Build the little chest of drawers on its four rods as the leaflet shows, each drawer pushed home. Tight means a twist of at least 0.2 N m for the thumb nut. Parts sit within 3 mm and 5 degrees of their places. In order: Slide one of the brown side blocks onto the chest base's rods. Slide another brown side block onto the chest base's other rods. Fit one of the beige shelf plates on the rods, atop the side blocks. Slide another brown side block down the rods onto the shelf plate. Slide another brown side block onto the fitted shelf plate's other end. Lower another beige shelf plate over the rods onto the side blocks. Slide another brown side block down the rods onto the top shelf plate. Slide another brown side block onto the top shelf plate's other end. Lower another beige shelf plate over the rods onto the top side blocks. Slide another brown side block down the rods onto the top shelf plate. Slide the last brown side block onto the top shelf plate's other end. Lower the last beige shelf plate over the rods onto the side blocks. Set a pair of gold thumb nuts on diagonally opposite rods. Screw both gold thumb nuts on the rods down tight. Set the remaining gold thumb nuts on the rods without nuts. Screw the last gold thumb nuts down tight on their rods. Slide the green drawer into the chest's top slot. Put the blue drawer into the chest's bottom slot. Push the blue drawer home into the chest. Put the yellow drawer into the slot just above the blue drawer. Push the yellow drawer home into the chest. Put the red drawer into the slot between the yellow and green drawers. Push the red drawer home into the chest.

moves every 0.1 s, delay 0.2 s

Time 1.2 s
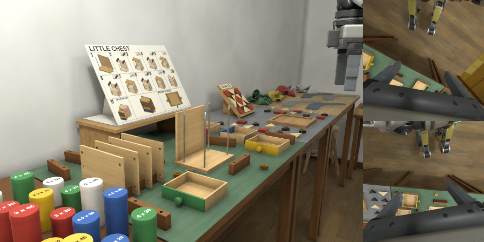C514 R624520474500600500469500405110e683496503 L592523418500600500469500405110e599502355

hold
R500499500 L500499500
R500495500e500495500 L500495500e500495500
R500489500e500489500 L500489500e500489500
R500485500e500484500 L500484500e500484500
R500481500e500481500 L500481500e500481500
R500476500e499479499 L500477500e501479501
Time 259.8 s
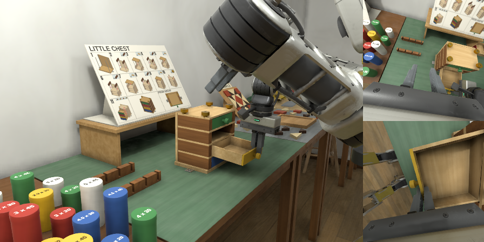C514 R559583474495600504422494562005e606510526 L519526435446574540560500580032e520495347

R489497513498498497500
R490497512498498497500
R494498507
R498499502500500500517
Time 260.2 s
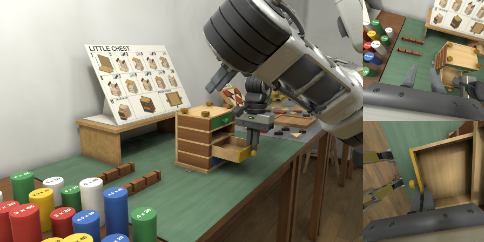C514 R555582478499600501420499560005e606511527 L519526435446574540560500580032e520495347

R500494500
R500488500500501501500
R500480499500505503500e506486499
R499474497499511505510
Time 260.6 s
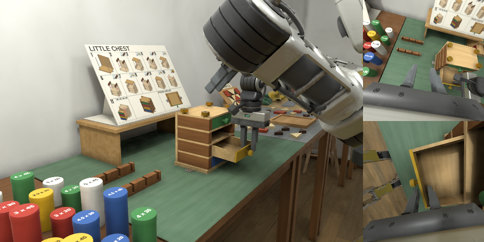C514 R554579479499600500420500560022e607510527 L519526435446574540560500580032e520495347

R499476494499519510500
R499484493498527514500
R499491493498531517500
R499497492498533518500
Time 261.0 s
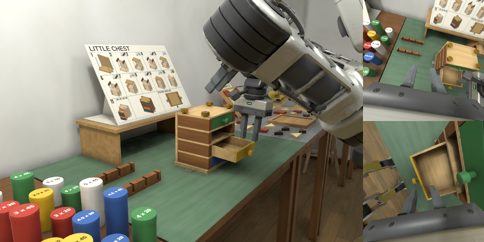C514 R554570478488599500436492576032e612504528 L519526435446574540560500580032e520495347

R499500492497533518500
R500501493497533518500
R500501494498534518500
R501502494498534518500e480492484
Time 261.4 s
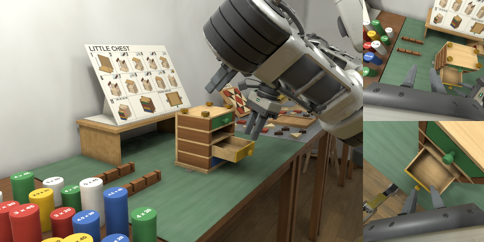C514 R553568474463593508483484597032e613500526 L519526435446574540560500580032e520495347

R501506495497534518500e473496480
R501511496497533517500
R501518497498527515500
R500523498498520511500
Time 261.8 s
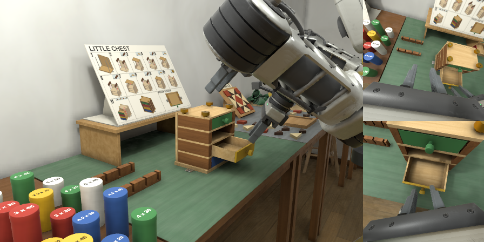C514 R554570472448581528536491593032e602498518 L519526435446574540560500580032e520495347

R499520500499512506500
R499514501500505503500
R498507502500502501500
R496502503
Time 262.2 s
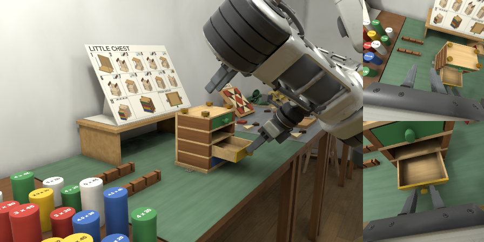C514 R554579471446574540559499580032e593505513 L519526435446574540560500580032e520495347

R493500505
R490500508e505497504
R485500512e507497506
R482500514e507499507
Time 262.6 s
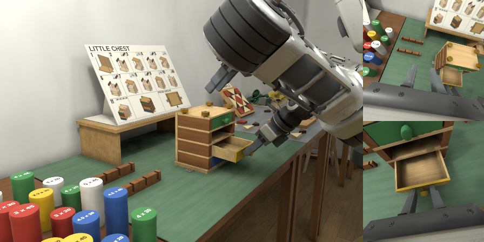C514 R551580474446574541560500580032e593505514 L519526435446574540560500580032e520495347

R481500515e507500508
R481500515e506501507
R482500514e505501506
R484500513e504501504
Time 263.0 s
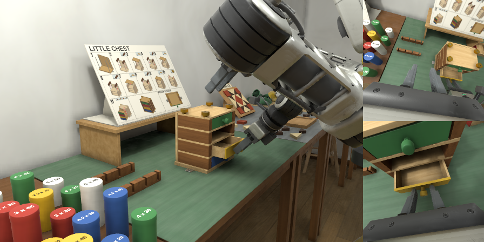C514 R543580479446574541560500580032e596505516 L519526435446574540560500580032e520496347

R487500511
R490499508
R493500505
R496500502
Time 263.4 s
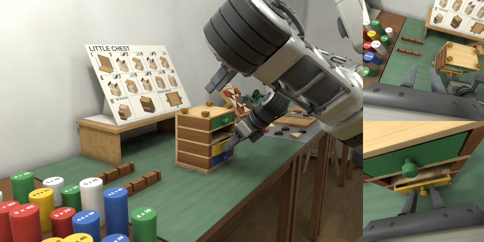C514 R536580484447574541560500580032e597506518 L519526435446574540560500580032e520496347

R499500501
hold
R500500500
hold
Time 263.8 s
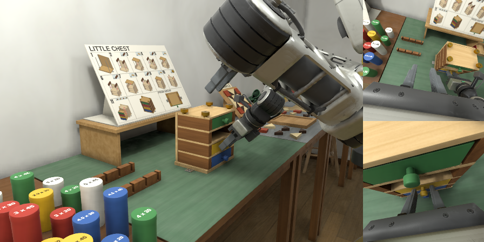C514 R535580485446574541560500580032e598506518 L519526435446574540560500580032e520496347

hold
R503497497
R508493494
R516485493
R523478495499500499494
R530471503498500498500e528478511
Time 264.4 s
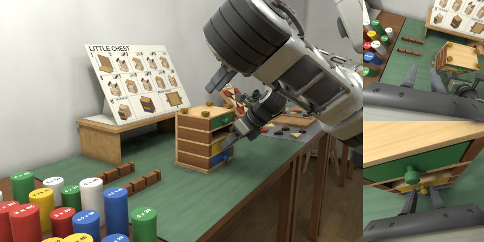C514 R538578484446574541560500580032e599504518 L519526435446574540560500580032e520496347

R532466513498499497500e541476516
R529462523498499497500e553481520
R524461530498500497500e559488520
R518464536498500497500e559496518
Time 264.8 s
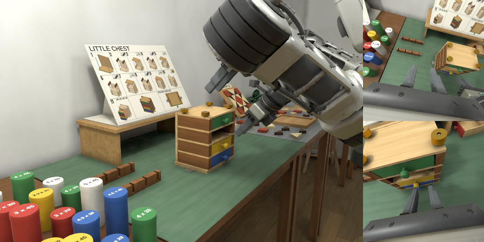C514 R550564487448576538559500580026e616495525 L519526435446574540560500580032e520495347

R514470541498500497500e554503515
R510486544498500497500
R505503546498500497500
R497517548498500497500
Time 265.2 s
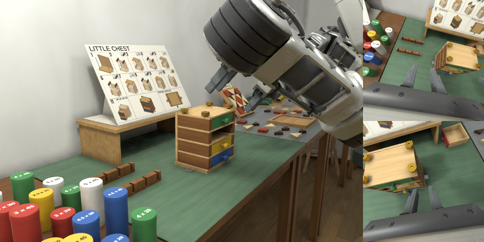C514 R558550506452580535559500581026e639496533 L519526435446574540560500580032e520496347

R489524549499500498500
R483525549499499498500e501516506
R479523549
R476521549499500499500
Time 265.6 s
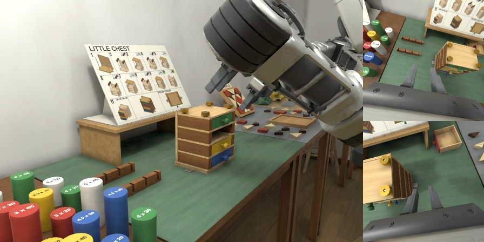C514 R555558525454583533559500581026e645506537 L519526435446574540560500580032e520496347

R475521549499500498500
R473520548
R472519547500500499500e472509499
R471518547499500499500
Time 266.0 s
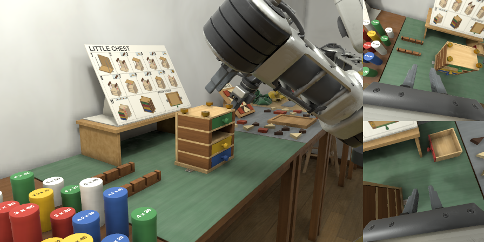C514 R544567546457585531558500581026e637512538 L519526435446574540560500580032e520495347

R470517547
R471516544500500500500
R473514540500499499500
R479511530
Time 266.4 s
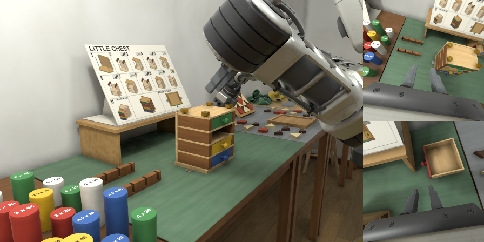C514 R531575567459586530558500581026e622518536 L519526435446574540560500580032e520496347

R486508520500500500500
R492503510
hold
hold
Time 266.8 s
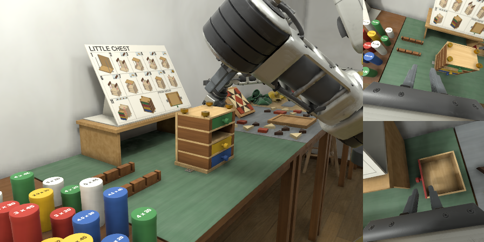C514 R524580579459587529558500582026e611525532 L519526435446574540560500580032e520496347

hold
R499505500
R499511499
R499519499
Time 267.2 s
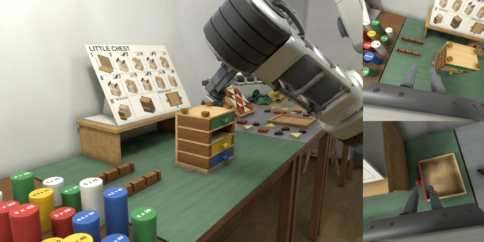C514 R523580579459586529558500582026e610525532 L519526435446574540560500580032e520496347

R499524500
R499524500
R499518499
R500512499
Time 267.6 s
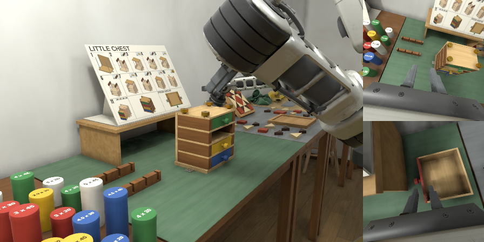C514 R523589579459587529558500582026e609530531 L519526435446574540560500580032e520496347

R500506500
R500503500
hold
hold
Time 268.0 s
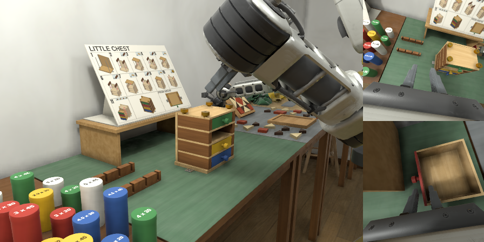C514 R523593579459586529558500582026e609532531 L519526435446574540560500580032e520496347

R500500500500500500474
hold
hold
hold
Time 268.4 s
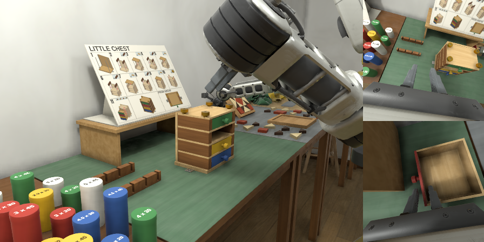C514 R523594579459586529558500582005e609532531 L519526435446574540560500580032e520496347

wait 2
R501494500
R503487500
R508474498500498500500
R514463496500496500500
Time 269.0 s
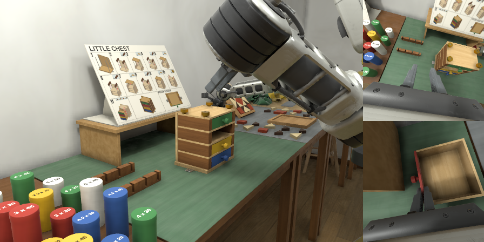C514 R523592579459587529558500582005e610530532 L519526435446574540560500580032e520496347

R522454494500495500500
R528450492500493500500
R530448490500492500500e539474508
R531451488500492500500e539475504
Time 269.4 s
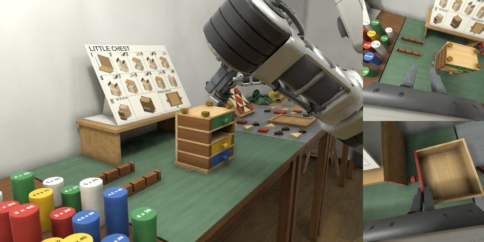C514 R531575577457586527553499585005e624520537 L519526435446574540560500580032e520496347

R535460482500489500500
R540471476500486500500
R544480469501483500500
R545486462501480500500
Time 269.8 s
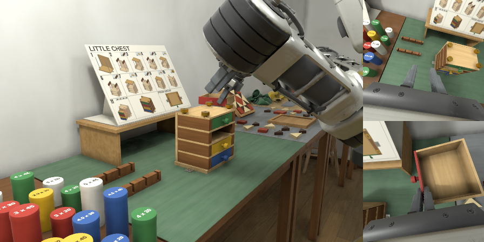C514 R546556570453586521539499592005e643512539 L519526435446574540560500580032e520496347

R545488458500477499500
R545488457500475499500
R543487455501473500500
R540486452501472500500
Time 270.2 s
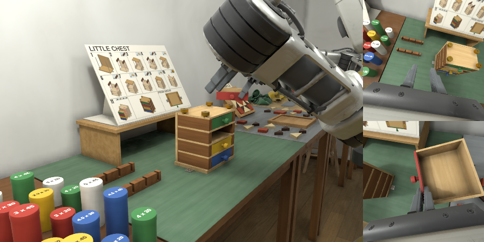C514 R568549552449586505504497600005e666517537 L519526435446574540560500580032e520496347

R533485448501471500500
R526485444501471500500
R518486440501472500500
R511487439501474500500e499492499
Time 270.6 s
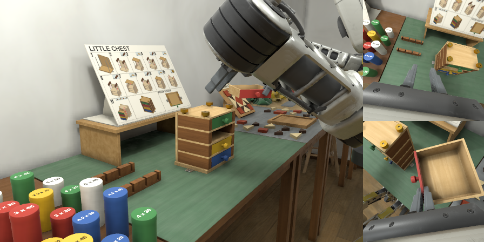C514 R582543533450586487468495595005e678522533 L519526435446574540560500580032e520496347

R504492441501476500500
R500500445500479500500
R498518456500484500500
R497536468500489500500
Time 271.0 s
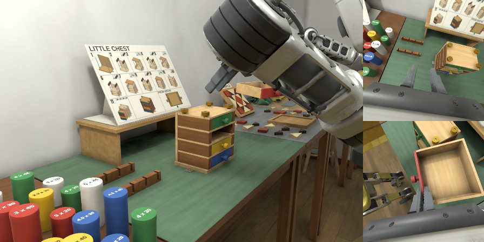C514 R587539508458586472436493576005e676518534 L519526435446574540560500580032e520495347

R497548476499493500500
R495551479500495500500
R488544475500497500500e482499507
R479533468500498501500
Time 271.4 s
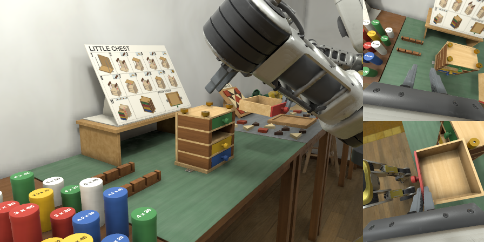C514 R586556494463586466425494566005e673521535 L519526435446574540560500580032e520495347

R469520463500499501500
R464511461
R465506470
R471503481e458489499
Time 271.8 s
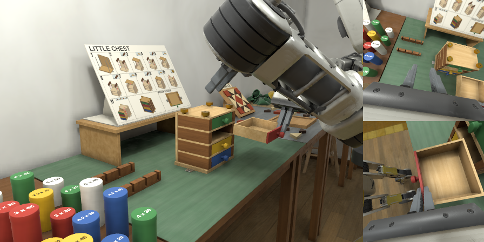C514 R576569480464587465423493563005e651515539 L519526435446574540560500580032e520496347

R480501494e477493498
R488500502
hold
R498499501
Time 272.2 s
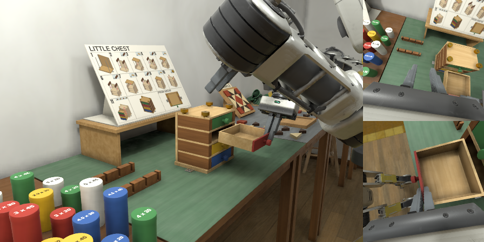C514 R565570473464586465423493563005e639513539 L519526435446574540560500580032e520495347

hold
hold
R498500500
R496501500500499501500
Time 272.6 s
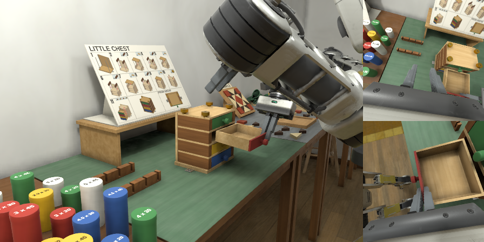C514 R564570473463586465423493564005e639513539 L519526435446574540560500580032e520495347

R496501501
R497501501
R496502501
R495502502
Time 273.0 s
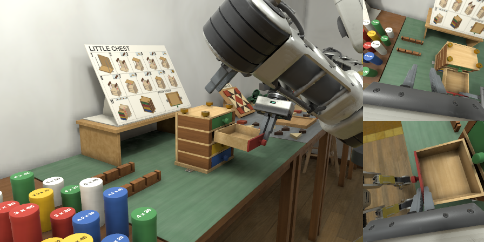C514 R563571473463586465423493563005e638513539 L519526435446574540560500580032e520495347

R495501502
R495500503499500500500
R496499503499499499500
R498499502
